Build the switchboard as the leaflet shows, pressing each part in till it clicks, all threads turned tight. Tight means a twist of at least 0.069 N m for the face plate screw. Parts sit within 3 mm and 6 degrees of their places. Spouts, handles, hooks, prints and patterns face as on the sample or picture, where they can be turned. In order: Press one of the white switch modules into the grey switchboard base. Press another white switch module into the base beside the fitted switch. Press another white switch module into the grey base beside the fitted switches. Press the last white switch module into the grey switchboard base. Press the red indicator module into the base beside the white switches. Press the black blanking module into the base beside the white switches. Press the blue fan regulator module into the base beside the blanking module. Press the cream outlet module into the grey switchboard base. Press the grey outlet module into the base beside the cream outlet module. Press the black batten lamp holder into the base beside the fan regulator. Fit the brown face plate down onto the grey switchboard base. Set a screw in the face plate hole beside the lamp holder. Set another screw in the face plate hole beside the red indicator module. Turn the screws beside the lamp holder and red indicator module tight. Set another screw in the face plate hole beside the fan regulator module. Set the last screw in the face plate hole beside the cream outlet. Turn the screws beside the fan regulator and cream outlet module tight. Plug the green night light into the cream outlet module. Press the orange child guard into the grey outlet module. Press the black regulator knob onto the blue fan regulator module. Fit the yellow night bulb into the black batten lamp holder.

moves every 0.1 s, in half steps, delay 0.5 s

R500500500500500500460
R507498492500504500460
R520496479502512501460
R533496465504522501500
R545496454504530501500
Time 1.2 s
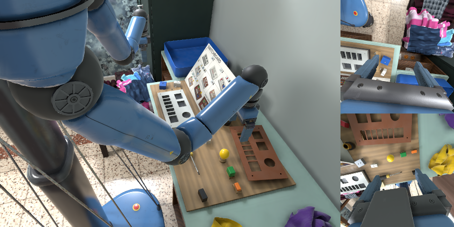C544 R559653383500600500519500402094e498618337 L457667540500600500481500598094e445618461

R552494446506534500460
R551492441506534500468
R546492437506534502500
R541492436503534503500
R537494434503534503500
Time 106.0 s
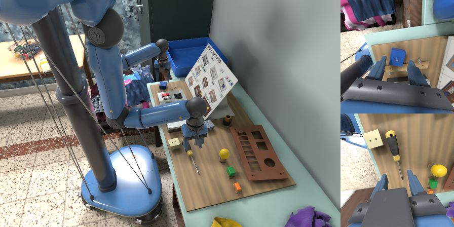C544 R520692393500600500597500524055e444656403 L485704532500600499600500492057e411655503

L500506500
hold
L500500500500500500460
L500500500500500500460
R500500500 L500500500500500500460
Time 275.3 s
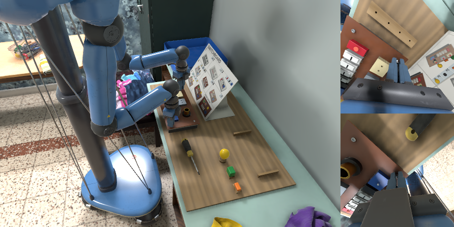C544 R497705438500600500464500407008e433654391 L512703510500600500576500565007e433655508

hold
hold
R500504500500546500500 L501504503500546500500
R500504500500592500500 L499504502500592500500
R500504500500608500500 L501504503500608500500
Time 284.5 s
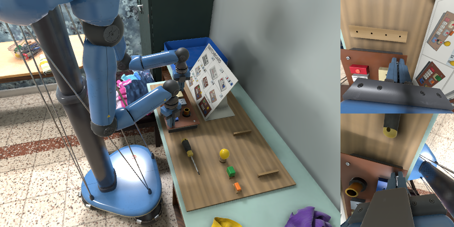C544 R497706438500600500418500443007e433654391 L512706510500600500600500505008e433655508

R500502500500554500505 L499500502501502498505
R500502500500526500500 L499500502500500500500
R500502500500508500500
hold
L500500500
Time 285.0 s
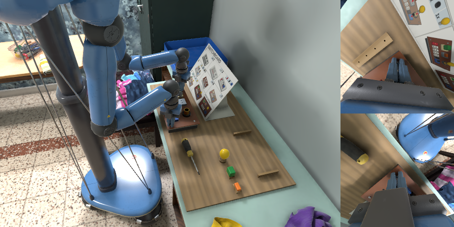C544 R497706438500600500407500538007e433654391 L512706510500600500582500443008e433655508

hold
hold
hold
R500482500500484500500 L500484500500482500500
R500470500500462500500 L502472501500462500500
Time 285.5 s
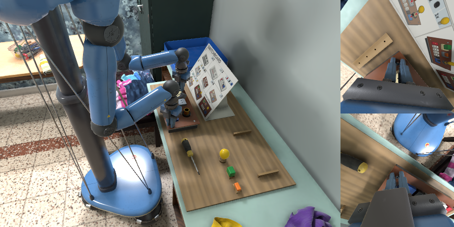C544 R497706438500600500416500554012e433654391 L512706510500600500582500443013e432655508

R500480500500432500500 L500480500500432500500
R500494500500406500500 L500494500500406500500
R500498500500394500500 L500500500500394500500
R500498500500392500500 L500500500500392500500
R500500500500390500500 L500498500500392500500
R500500500500390500500 L500498500500390500500
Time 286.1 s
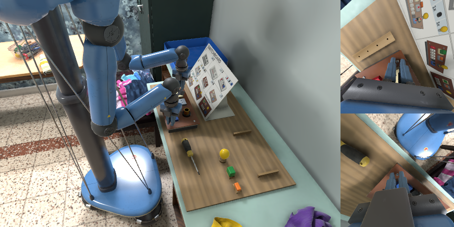C544 R497702438500600500406500535012e433654391 L512702510500600500592500461013e433655508

R500500500500392500500 L501500498500390500500
R500500500500392500500 L500500500500392500500
R500500500500392500500 L500500500500392500500
R500500500500392500500 L500500500500392500500
R500500500500390500500 L500500500500392500500
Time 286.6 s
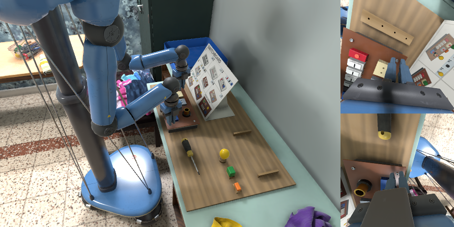C544 R497702438500600500421500438012e433654391 L512702510500600500582500558013e433655508

R500500500500390500500 L500500500500390500500
R498498499500392500500 L498500499500390500500
R498498499500392500500 L498498499500392500500
R500500500500392500500 L500498500500392500500
R500500500500392500500 L500500500500392500500
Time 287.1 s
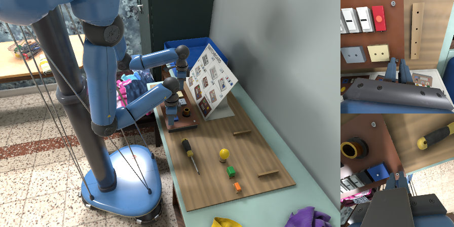C544 R497702438500600500513500401012e433654392 L512702510500600500491500600013e433655508

R500500500500390500500 L500500500500390500500
R500500500501390498500 L500500500501390498500
R500500500501392498500 L500500500501392498500
R500500500500392500500 L500500500500392500500
R500498500498392499500 L500498500500392500500
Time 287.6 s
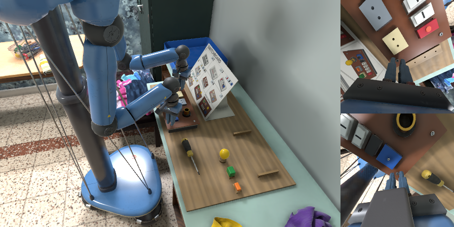C544 R497702438500600500592500462012e433654392 L512702510499600500409499542013e433655508

R500498500500392500500 L500498500500394500500
R500500500500392500500 L500500500500408500500
R500500500500394500500 L500502500500428500500
R498500499500404500500 L500510500500452500500
R500502500500420500500 L498520499500474500500
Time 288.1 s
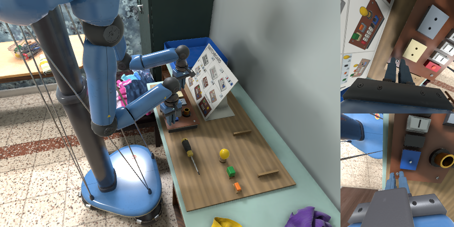C544 R497702438500600500573500569012e433654391 L512702510500600500425500434013e433655508

R500510500500440500500 L498518499500488500500
R500518500500458500500 L500508500
R500518500500476500500
R500510500 L500500500
hold
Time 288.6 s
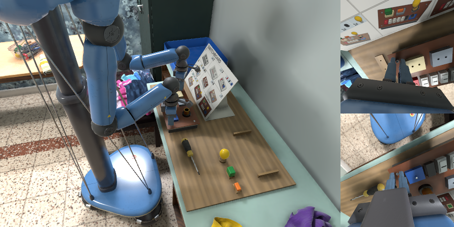C544 R497702438500600500488500599012e433654391 L512704510499600500475500403013e433655508

L500500500
R500500500500502500495 L500500500500500500495
hold
R500500500500500500500 L500500500501500498495
hold
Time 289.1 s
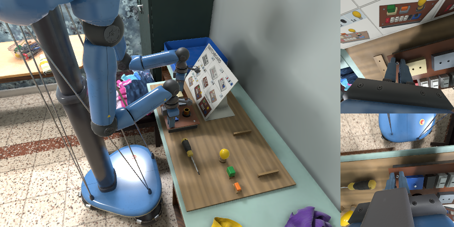C544 R497705438500600500468500595012e433654391 L512705510499600500476500403013e433655508

L500500500500500500497
R501500498500500500497
hold
R500500500500500500497
R500500500500508500500 L500500500500508500497
